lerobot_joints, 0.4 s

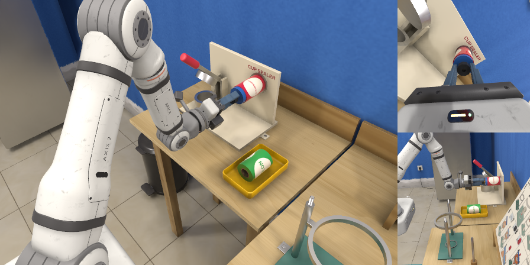R joints -29 40 125 29 -78 113, 648 199 150, 100 0 0, 0 -50 87, 31. Torso joints 449. Base. Camera 101 -325 697, 46 59 -67, 75 -66 -6
{"j1.pos": -28.6, "j2.pos": 40.4, "j3.pos": 125.4, "j4.pos": 29.2, "j5.pos": -77.6, "j6.pos": 113.0, "grip.pos": 28, "t1.pos": 449.0, "forward.pos": 0.0, "left.pos": 0.0, "turn_left.pos": 0.0}

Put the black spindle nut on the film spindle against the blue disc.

{"j1.pos": -28.2, "j2.pos": 40.4, "j3.pos": 125.4, "j4.pos": 28.5, "j5.pos": -77.3, "j6.pos": 164.4, "grip.pos": 0, "t1.pos": 449.0, "forward.pos": 0.0, "left.pos": 0.0, "turn_left.pos": 0.0}
